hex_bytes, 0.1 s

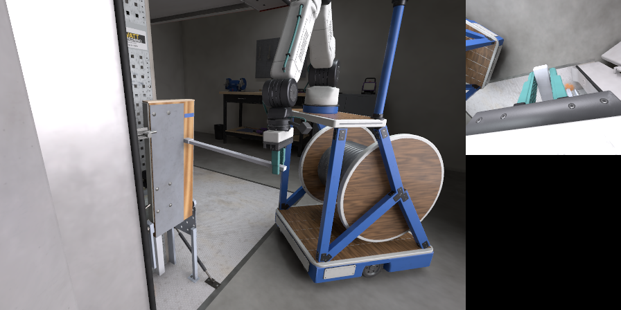R 141 232 646, 4 100 -3, -57 0 -82, 24. Camera 941, 0 28 96, 100 -1 0

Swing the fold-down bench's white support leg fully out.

8018008008008008009A6
